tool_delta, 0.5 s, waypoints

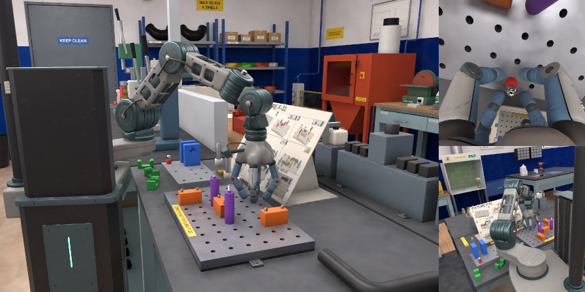R 97 359 978, -1 100 0, 20 1 98, 44, tips 0 -29 157, 29 0 157, 0 34 157, -31 0 157. Base. Camera 401, 0 22 98, 100 1 0

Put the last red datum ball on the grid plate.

R504504459500500500488t500505500i495500500m500492500r506500500 B500500500
